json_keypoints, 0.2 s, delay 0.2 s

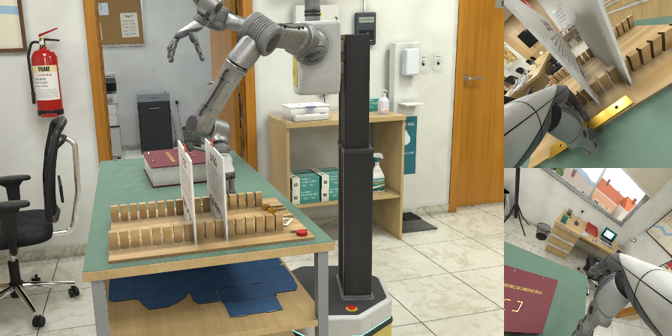R 557 77 1283, 0 0 -100, 100 0 0, 104, tips 9 -10 133, 25 112 135, 7 113 135, -11 113 131. L 385 656 863, 0 0 -100, 31 -95 0, 6, tips 17 -36 122, 18 -68 123, 7 -47 72, -11 -45 65. Base. Camera 211 2231 1333, 5 -97 -23, -100 -4 -3
{"right": {"points": [557.7, 77.1, 1403.1, 495.5, 76.8, 1283.3, 619.2, 76.8, 1283.0], "thumb": [8.8, -10.0, 133.1], "index": [24.9, 112.2, 134.9], "middle": [6.5, 112.7, 135.3], "ring": [-11.4, 113.1, 131.3]}, "left": {"points": [385.3, 655.5, 982.9, 389.3, 643.6, 862.9, 381.4, 667.9, 863.0], "thumb": [17.2, -35.8, 122.4], "index": [18.2, -67.6, 123.5], "middle": [7.1, -47.5, 72.5], "ring": [-10.6, -44.7, 64.6]}, "base": [0.0, 0.0, 0.000]}

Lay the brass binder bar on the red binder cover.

{"right": {"points": [557.6, 76.6, 1403.2, 495.5, 76.5, 1283.3, 619.2, 76.5, 1283.1]}, "left": {"points": [385.6, 655.2, 1021.0, 388.7, 645.9, 901.0, 382.5, 664.9, 901.0], "thumb": [17.2, -43.9, 120.3], "index": [19.2, -59.6, 120.5], "middle": [7.1, -48.5, 69.3], "ring": [-10.6, -45.7, 62.6]}, "base": [0.0, 0.2, 0.000]}
